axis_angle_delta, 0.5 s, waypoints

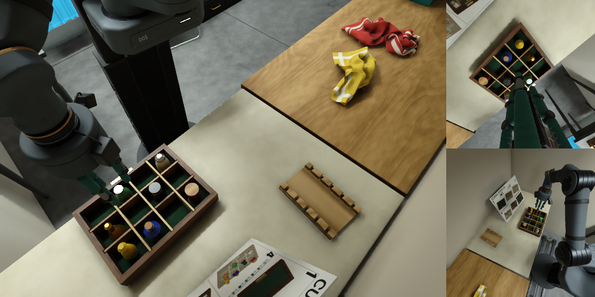R 465 -271 196, -1 0 -100, 14 -99 0, 43. Base. Camera 780 -206 672, -45 30 -84, 59 80 -3

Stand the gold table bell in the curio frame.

done
